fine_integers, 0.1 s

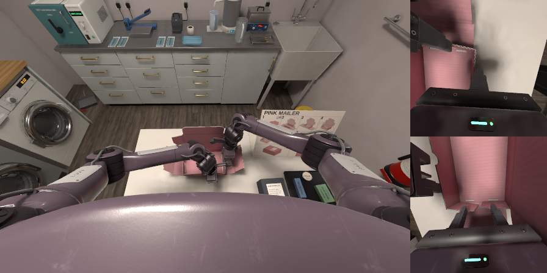R 423 -105 79, -14 10 -99, 99 4 -13, 55. L 325 -53 69, 0 -24 -97, -100 -2 0, 0. Base. Head 0 60. Camera 119 0 839, 50 0 -87, 0 -100 0
42274,-10500,7930,-20611,-21395,338,5510,32453,-5296,6881,21183,-20657,2526,0,0,0,0,14,10464

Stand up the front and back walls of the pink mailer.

41880,-10646,6764,-21082,-21790,-578,5579,32831,-5262,6649,21279,-20641,2542,36,10,-12,2,17,10459
